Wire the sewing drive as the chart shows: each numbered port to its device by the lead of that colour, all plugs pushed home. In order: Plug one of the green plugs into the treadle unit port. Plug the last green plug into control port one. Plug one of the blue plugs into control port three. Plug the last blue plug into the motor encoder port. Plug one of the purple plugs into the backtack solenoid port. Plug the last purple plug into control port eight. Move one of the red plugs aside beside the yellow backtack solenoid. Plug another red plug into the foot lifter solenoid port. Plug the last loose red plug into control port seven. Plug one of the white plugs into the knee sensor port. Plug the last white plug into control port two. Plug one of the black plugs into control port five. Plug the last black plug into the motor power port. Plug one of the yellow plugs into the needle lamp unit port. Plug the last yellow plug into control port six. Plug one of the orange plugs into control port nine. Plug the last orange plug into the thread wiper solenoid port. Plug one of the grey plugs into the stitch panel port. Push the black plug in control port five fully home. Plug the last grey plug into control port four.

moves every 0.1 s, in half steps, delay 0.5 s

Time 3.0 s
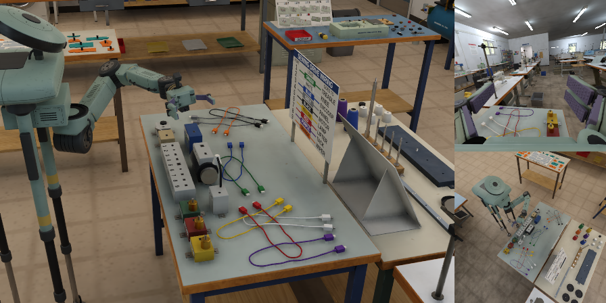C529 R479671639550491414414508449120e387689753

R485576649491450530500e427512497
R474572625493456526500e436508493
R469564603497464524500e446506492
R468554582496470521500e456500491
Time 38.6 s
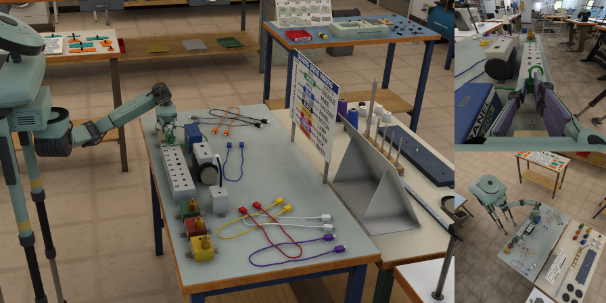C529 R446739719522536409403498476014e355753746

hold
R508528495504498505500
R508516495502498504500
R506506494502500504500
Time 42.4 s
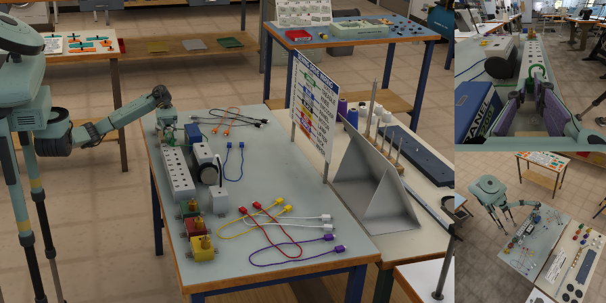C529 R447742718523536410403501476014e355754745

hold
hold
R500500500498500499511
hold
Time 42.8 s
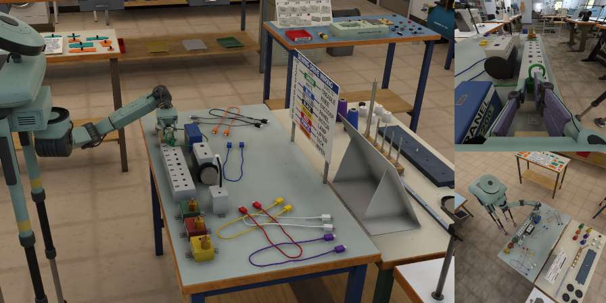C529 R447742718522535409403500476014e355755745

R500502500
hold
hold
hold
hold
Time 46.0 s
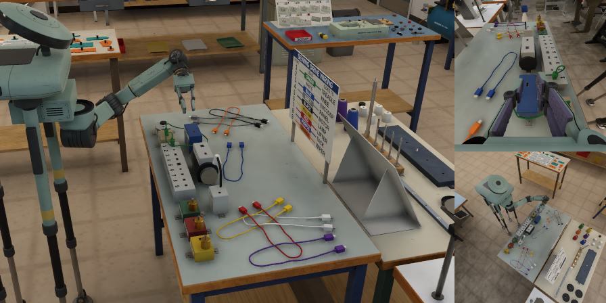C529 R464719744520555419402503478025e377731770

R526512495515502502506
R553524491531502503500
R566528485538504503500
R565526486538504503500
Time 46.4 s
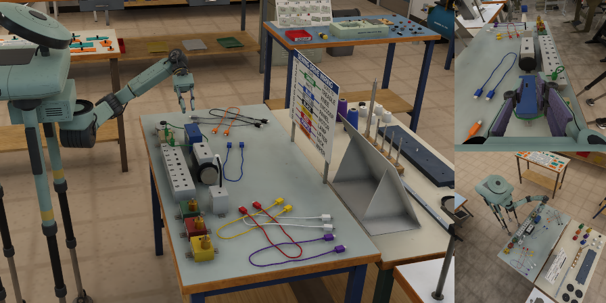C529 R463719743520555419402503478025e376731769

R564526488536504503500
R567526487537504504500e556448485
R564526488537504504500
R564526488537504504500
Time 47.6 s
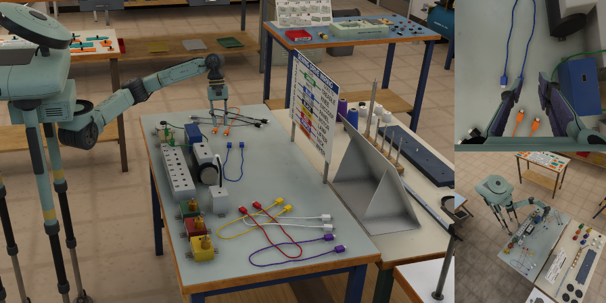C529 R498733736509595471401506491031e407709760

R543532491526504504500
R522526495513502501500
R507514500
hold
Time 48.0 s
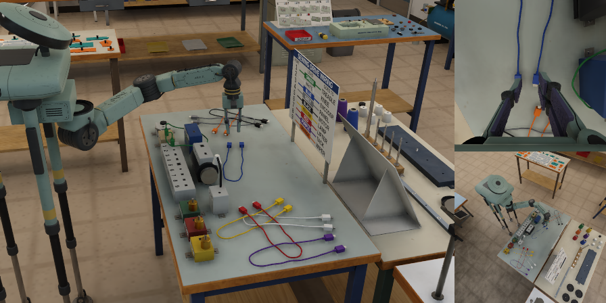C529 R511739734503600496400503497031e421702750

hold
hold
hold
R503526511501498498500
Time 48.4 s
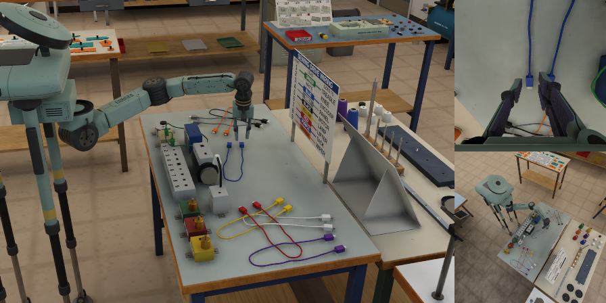C529 R519745732499599512400499500031e431701740

R502548520503498499500
R501550517e497516508
R500538507
R500524500
R500516500
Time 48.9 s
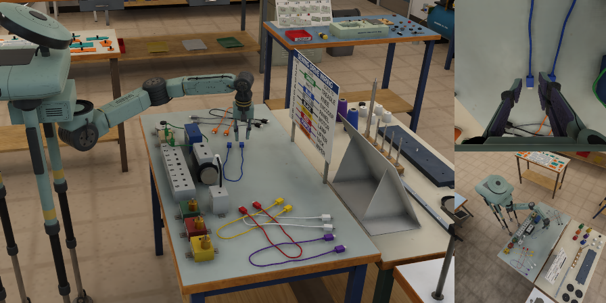C529 R519746732500599512400500500031e431701740

hold
hold
R498500499500500500481
hold
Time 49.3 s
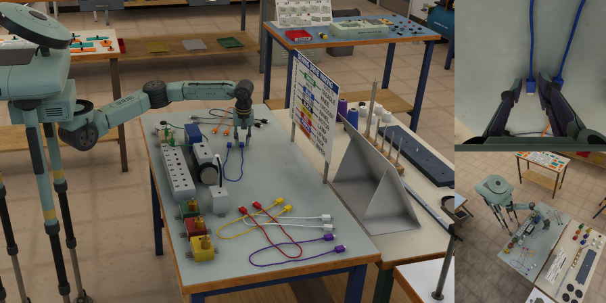C529 R519756735500599513400500499031e431705742

R500500500
hold
hold
hold
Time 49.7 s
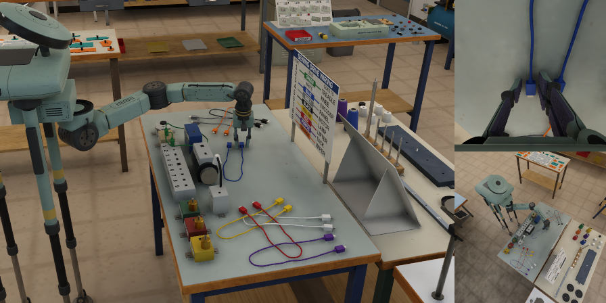C529 R519757735500599513400500499031e431706742

hold
R500500500500500500490
R500496500
R500480500
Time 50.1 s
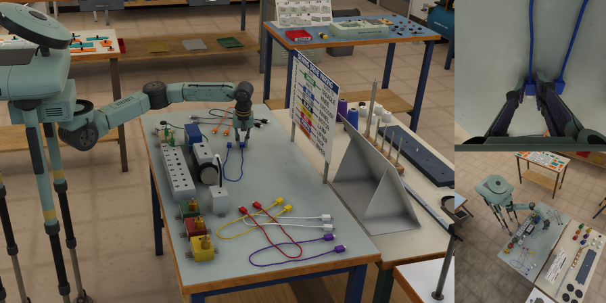C529 R519757735500599513400500499018e431706742

R501462498
R501450498
R500444500
R499442502
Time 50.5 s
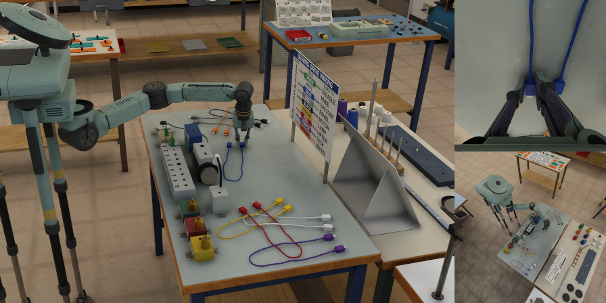C529 R519757735500599513400500499018e431706742

R500444500e503468488
R498466499
R500490500
hold
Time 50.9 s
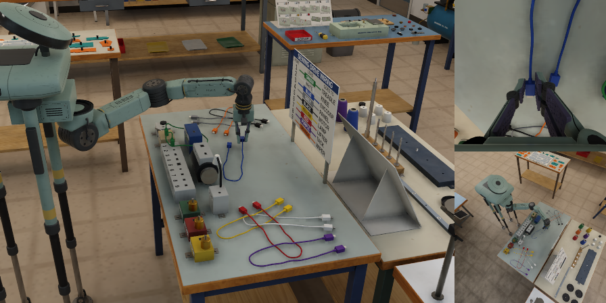C529 R519748735500599513400500499018e431703741

hold
R500498500502516497500
R500494500503532495500
R500492500503536495500
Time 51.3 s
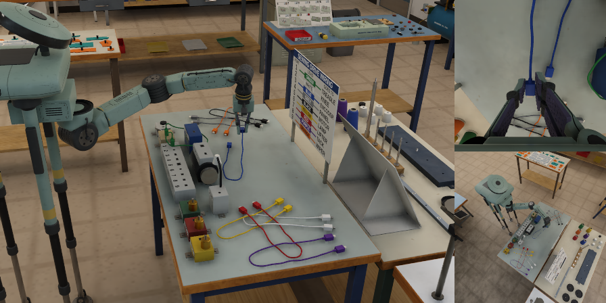C529 R519739735500599513400500499018e431698739

R502492501503538495500
R503494499504538493500e479494518
R500494500506536494500
R500492500506536494500
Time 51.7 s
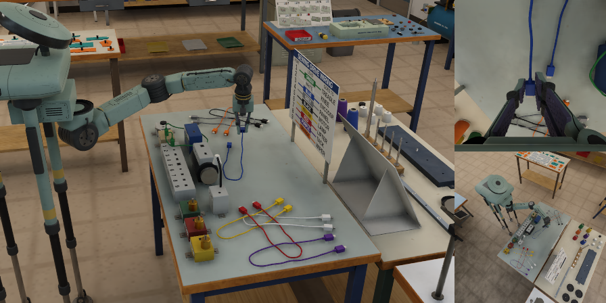C529 R519739735503599514400502507018e431698740

R502492501506536494500
R502492501509538494500
R500492500510536495500
R500492500510536495500e483492513
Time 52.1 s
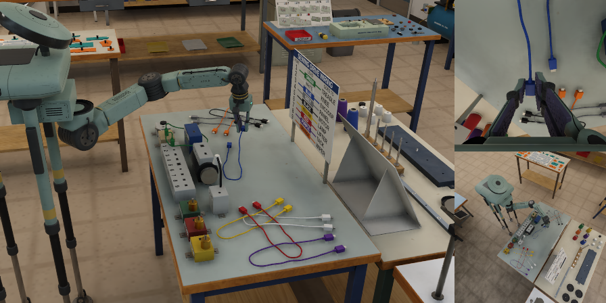C529 R520738735511598515407505535018e427697744

R502492501510536495500
R500492500512536496500
R500492500512536496500
R500492500512534496500
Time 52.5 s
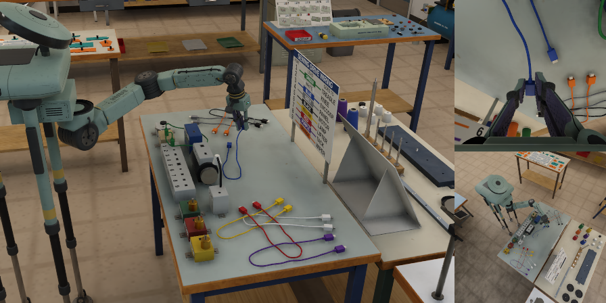C529 R520736735520597517420506560018e423697747

R502492501514534497500
R502494501514534497500e482494510
R502494501517536496500
R500492500517534496500
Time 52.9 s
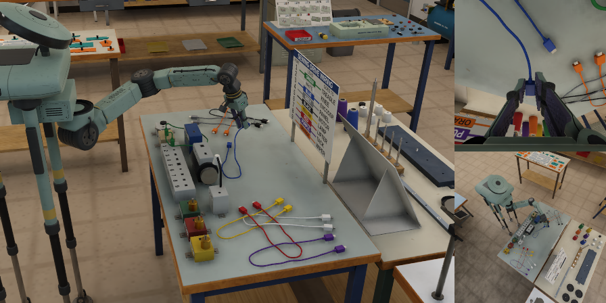C529 R520734735528594519439502579018e419696750

R501490498517534496500
R500492500517532496500
R502492501518532497500
R500492500518534497500e483494508
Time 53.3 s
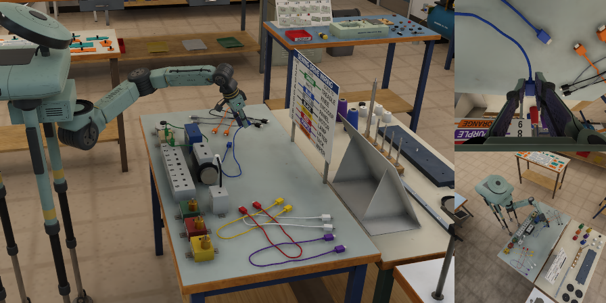C529 R520733735536591520462495592018e415696753

R500492500519534495500e480492509
R500492500521532497500
R502492501521532497500
R502492501521532497500
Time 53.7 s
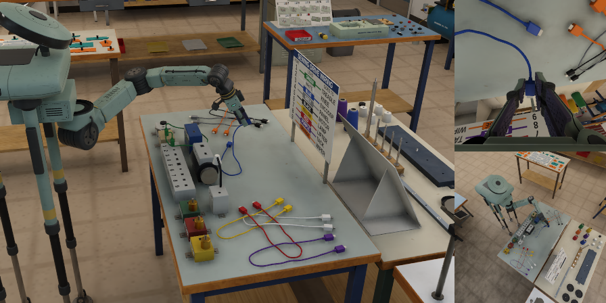C529 R520731735544587521486483598018e412696755

R500492500523530498500
R500492500523530498500
R500492500524530496500e481492507
R500492500525530497500
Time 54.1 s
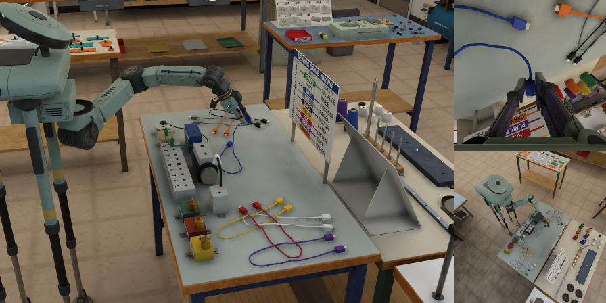C529 R520729735552583522509468594018e408695757

R502492501525528497500
R501494498524528499500
R500494500524526499500
R500494500515516498500
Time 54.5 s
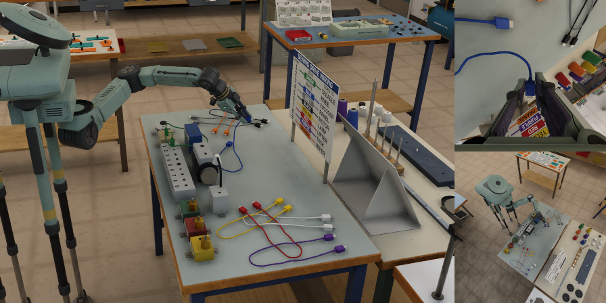C529 R521727735559578523529453583018e404695759

hold
hold
hold
B497499500
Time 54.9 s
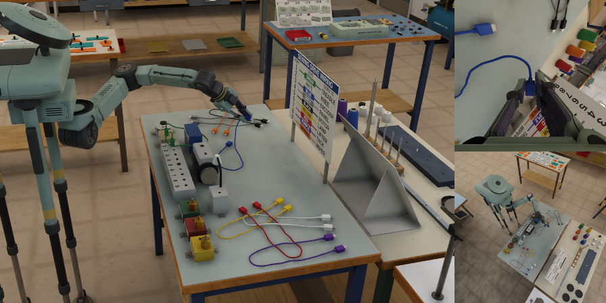C529 R521726735565572524544438565018e401694760

B490495500
B479491500
B468486500
B458482499
B451479499
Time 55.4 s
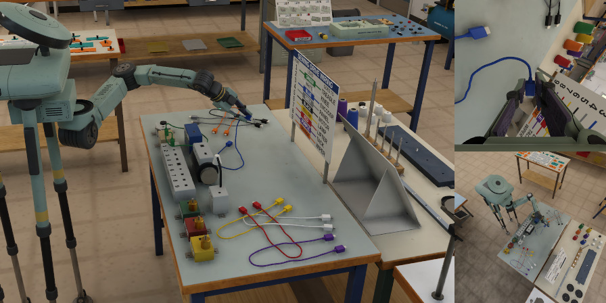C529 R521725735567570524546435560018e399694761

B445476500
B442474500
B440473499
B440474499
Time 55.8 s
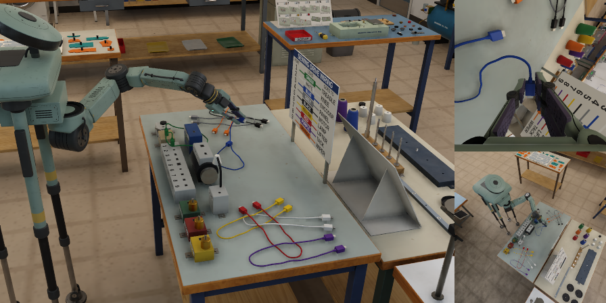C529 R511725729567570524546435560018e392694756

B443475500
B449478500
B456481500
B465485499
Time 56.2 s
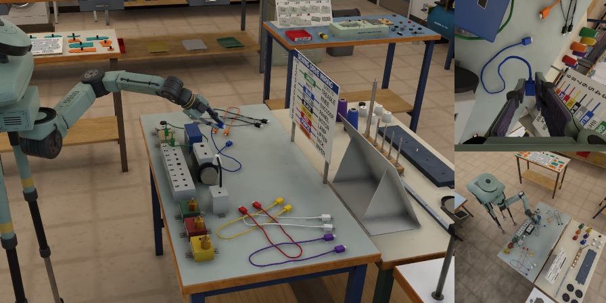C529 R490725715567570524546435560018e371694742

B473488499
B483492500
hold
hold
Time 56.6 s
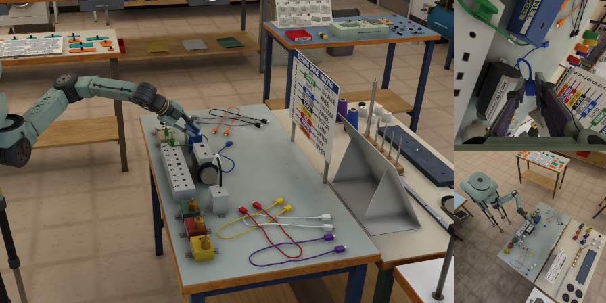C529 R467725700567570524546435560018e348694728

hold
hold
hold
hold
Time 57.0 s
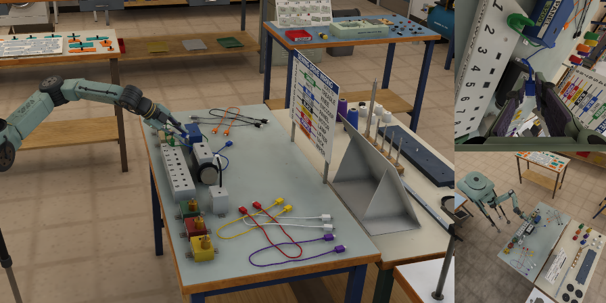C529 R458725694567570524546435560018e337694720

hold
hold
R497500501512510500500
R496502500523522498500
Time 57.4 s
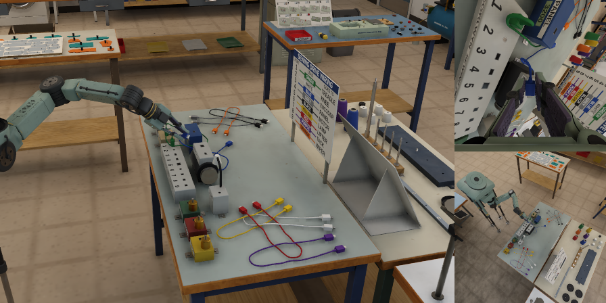C529 R458725695567570524546435560018e337694720

R494502501528526496500
R494502501527526498500
R496502500529524499500
R494502501529522499500e479488503
R494500499529522499500
R493500500530524497500
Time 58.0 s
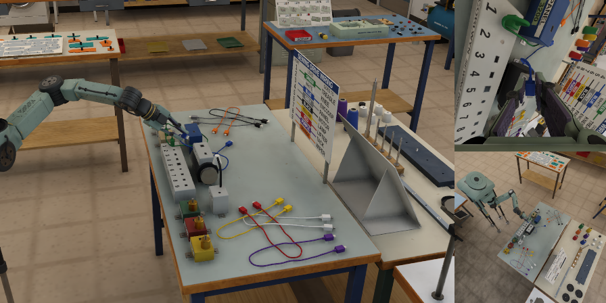C529 R458725694570568524550430550018e335693721

R494502501530522497500
R494502501532522498500
R496502500532520498500
R496502500532520498500e484484499
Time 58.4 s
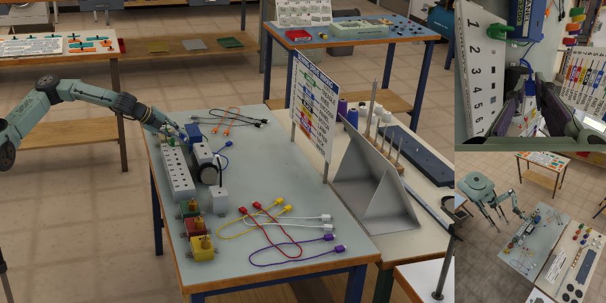C529 R457726694575561525556421524018e331692722

R494500501532520498500
R493502500532518498500e484506507
R494502499534518498500e488526511
R496502500534518498500
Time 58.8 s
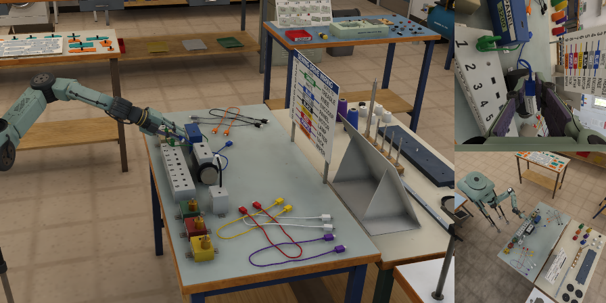C529 R456726695580554525557418496018e327691723

R494502501534516498500
R493502500534516498500
R496500500534516498500
R496502500534514498500
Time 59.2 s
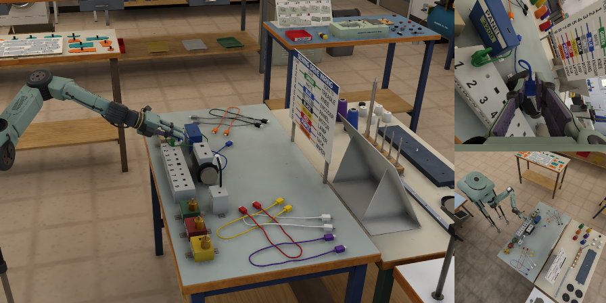C529 R454726695585547525553421468018e324689723

R493502500534512498500
R493502500536512499500
R494500501536512499500e492500502
R494502501536512499500e493522507
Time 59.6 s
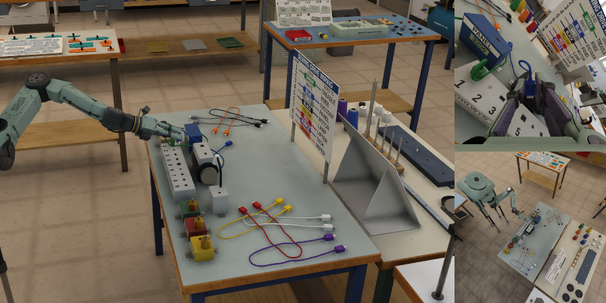C529 R453727695589538525546432443018e321691724

R496502500536510499500
R494502499536510499500
R494500499534510498500
R494504501537508497500
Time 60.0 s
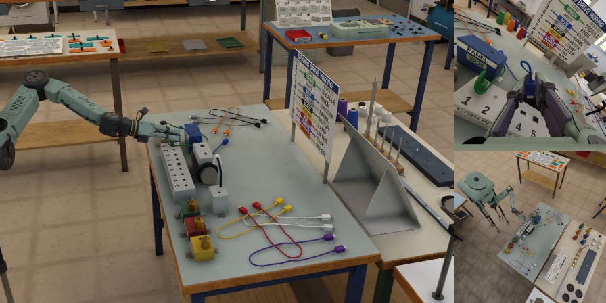C529 R452727695592530525538449422018e319689724

R494520501534506498500
R496534500532506498500
R497536501520504498500
R498528499
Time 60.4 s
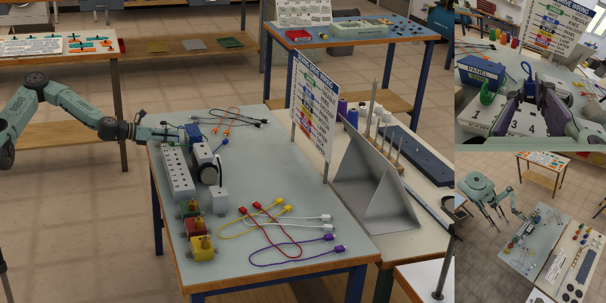C529 R451727694594523525530472409018e318691725

R498516499
R500506500
R500500500502500501500
hold
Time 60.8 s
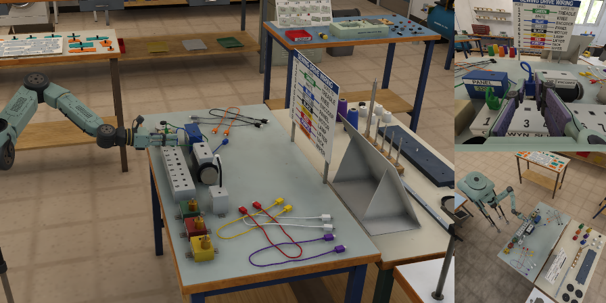C529 R449731695596514524525497403018e318693726

hold
hold
hold
hold
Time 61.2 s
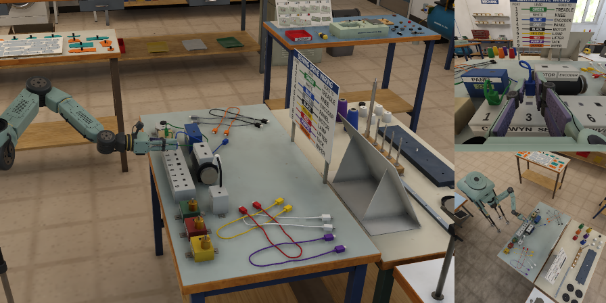C529 R449735695596513524524499403018e319696726

hold
R501510503501500494500
R498520503503500488500
R499522502
R498516499
R498510499
R500508500
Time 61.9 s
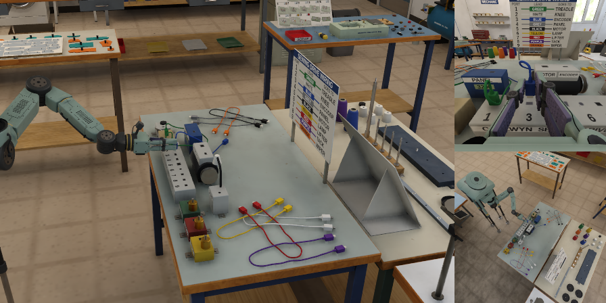C529 R449735695596513524524500403018e319696726

R500510500
R500516500
R502520501
R502522501500500504500
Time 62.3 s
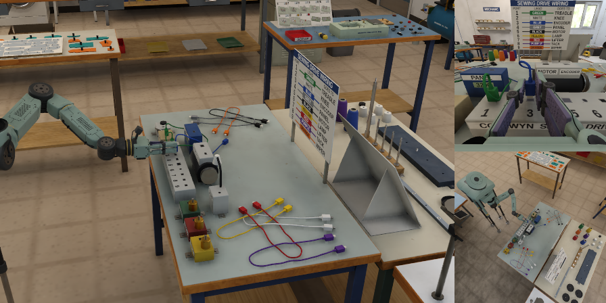C529 R449739695597508524524500403018e319704728

R502526501497500508500
R502530501496500510500
hold
hold
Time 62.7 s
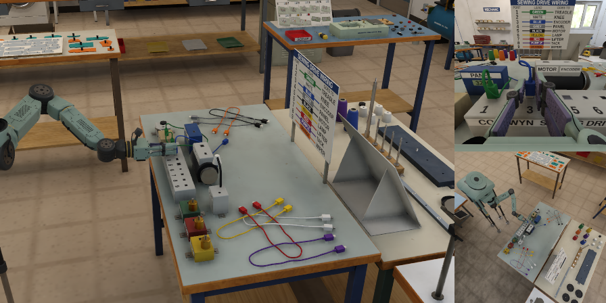C529 R449741695597507524524500403018e319706728

R502512501498500503500
R502502501500500500500
R502498501
hold
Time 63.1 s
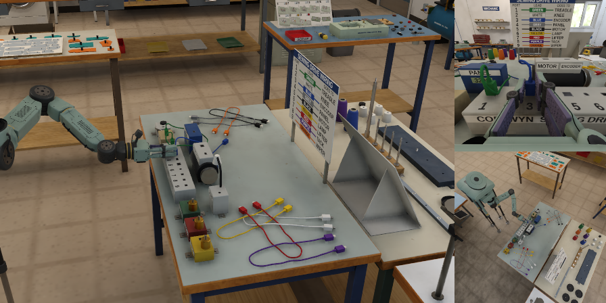C529 R449742695597508524524500403018e320707728

hold
R502498501500500500510
R500500500501500498508
hold
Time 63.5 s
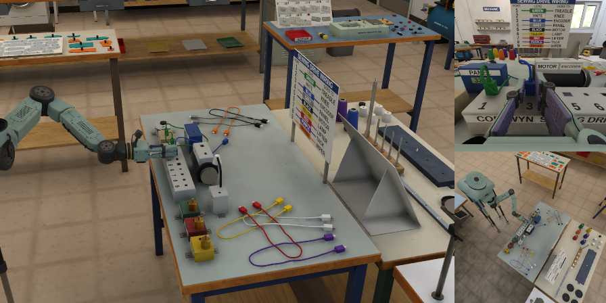C529 R449742695597507524524500403018e319707728

R500502500500500500500
hold
hold
hold
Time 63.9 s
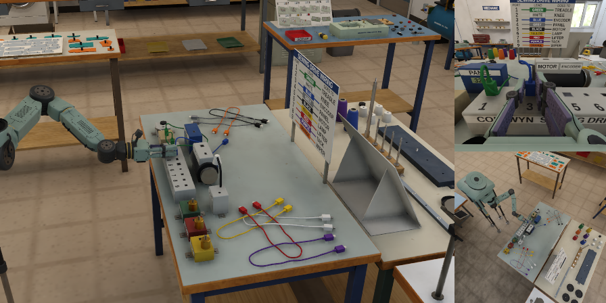C529 R449742695597508524524500403021e319706728

hold
R472474492497500501500
R450446486493498500500
R461426490483496501500
R485420498473496502500
R497418501468494502500
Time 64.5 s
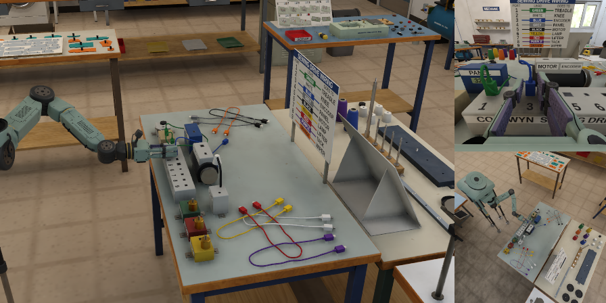C529 R449742695597507524524500403026e319707728

R500426500469494500500e482462491
R501452498481496500500e490484496
R500484500e498498499
Re502506501
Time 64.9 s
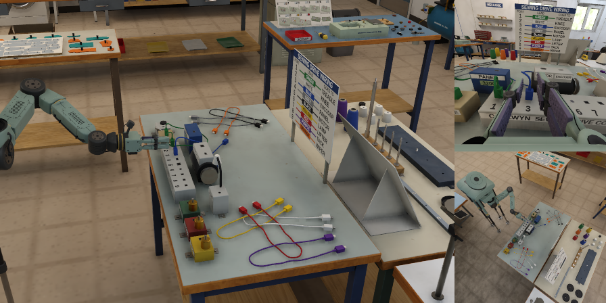C529 R442730693596510525526491404026e313699728

R500502500500500500500
hold
hold
B501500500
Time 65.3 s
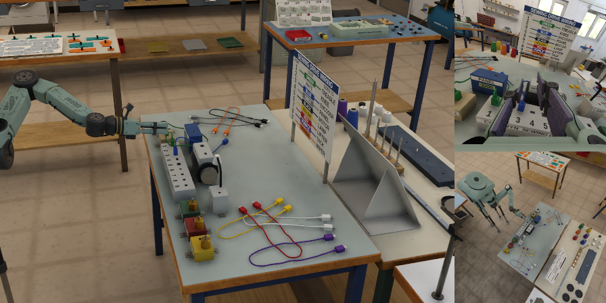C529 R441717693595516526529474408026e309690726

B506497500
B515492500
B526487500
B536482501
B545478501
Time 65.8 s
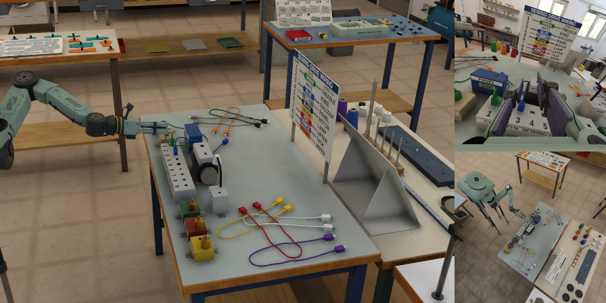C529 R442718693595516526529474408026e309691726

B552474501
R503502499 B555472500
B558470500
B559470501
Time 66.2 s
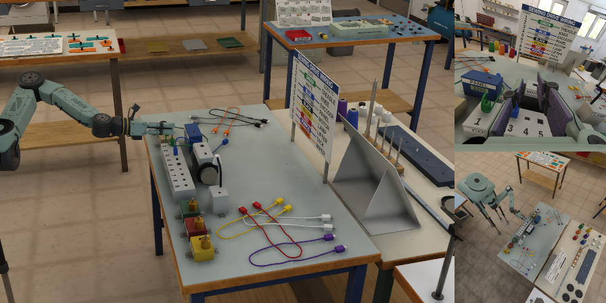C529 R450717690595516526529474408026e315691724

B557472501
B552474501
B545477500
B537481500
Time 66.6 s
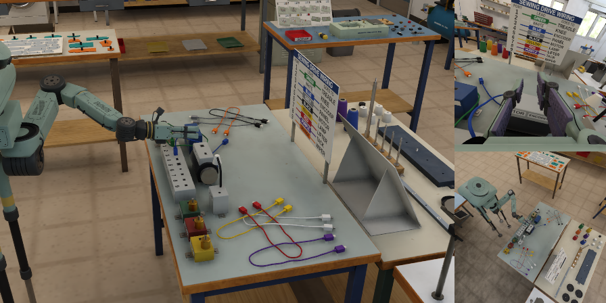C529 R474717683595516526529474408026e338691717

B528486500
B517492501
B507497500
hold
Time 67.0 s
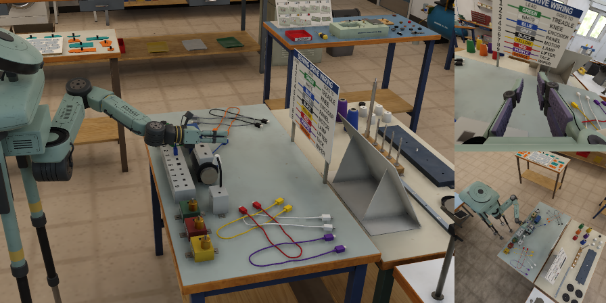C529 R499718675595516526530475408026e364691709

hold
hold
hold
R497508520487496506500
